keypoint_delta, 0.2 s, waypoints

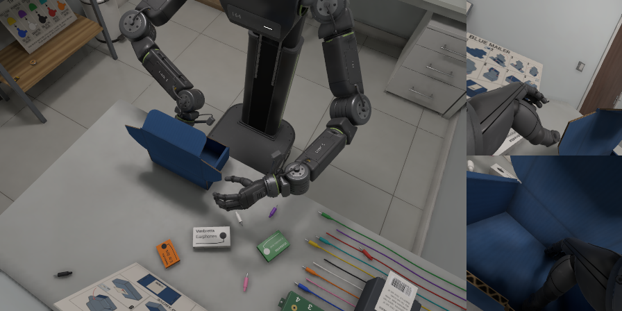R -149 927 540, -2 100 -2, -49 -3 -87, 81, tips 12 -10 103, 18 89 104, 3 90 105, -11 90 102, -23 87 86. L -5 773 348, -87 34 35, 45 24 86, 53, tips 12 -6 104, 18 -72 105, 3 -72 105, -11 -72 102, -23 -74 92. Base. Camera 1740, 3 86 50, 100 -3 0

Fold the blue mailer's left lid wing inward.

R499512499499496498509503514t500504501i500500500m503488504r500501501l500501499 L493515483506483518500498508t500500500i500500500m500500500r500500500l500501500 B500500500
